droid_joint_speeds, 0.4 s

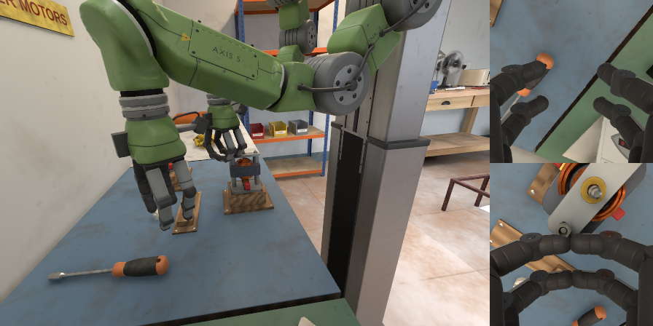R joints -44 -29 54 85 124 142 37, 314 30 962, 0 0 -100, -66 75 0, 0, tips 19 -6 128, 18 7 127, -18 6 129, -18 -6 129. L joints 13 -27 57 81 60 -147 -11, 412 274 980, 0 -1 -100, -54 84 0, 45, tips 18 30 146, 18 -31 147, -18 -30 146, -18 30 147. Torso joints 840. Base. Camera 311 593 1174, -8 -93 -37, -99 11 -6

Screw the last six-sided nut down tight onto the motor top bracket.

[0.00, 0.01, 0.01, -0.02, -0.01, 0.01, 0.11, 0.95, 0.000, -0.004, 0.006, 0.000, 0.003, 0.001, 0.000, 0.000, 0.000, 0.000, 0.000, 0.000, 0.00, 0.01, 0.00, 0.00, 0.00, 0.00, 0.00, 0.65, 0.000, 0.000, 0.000, 0.000, 0.000, 0.000, 0.000, 0.000, 0.000, 0.000, 0.000, 0.000, 0.000, 0.000, 0.000, 0.000]
